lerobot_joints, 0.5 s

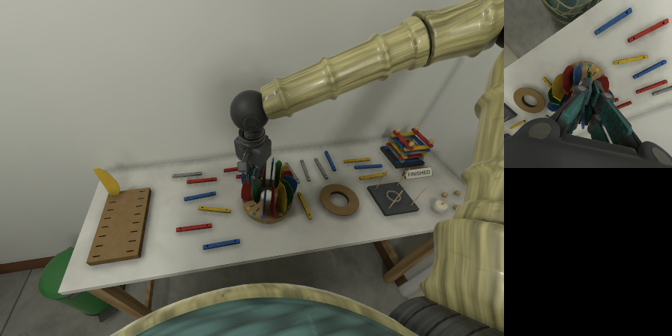R joints 125 43 54 131 -81 -69 130, 555 -147 223, 5 -7 -100, 77 64 -1, 2. Torso joints 660. Base. Camera 128 -22 728, 66 -18 -73, -26 -97 0
{"j1.pos": 125.2, "j2.pos": 42.6, "j3.pos": 53.5, "j4.pos": 131.2, "j5.pos": -81.2, "j6.pos": -69.5, "j7.pos": 129.7, "grip.pos": 2, "t1.pos": 659.7, "forward.pos": 0.0, "left.pos": 0.0, "turn_left.pos": 0.0}

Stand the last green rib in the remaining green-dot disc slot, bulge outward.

{"j1.pos": 123.4, "j2.pos": 42.1, "j3.pos": 52.2, "j4.pos": 131.3, "j5.pos": -84.0, "j6.pos": -67.8, "j7.pos": 131.0, "grip.pos": 0, "t1.pos": 659.9, "forward.pos": 0.0, "left.pos": 0.0, "turn_left.pos": 0.0}
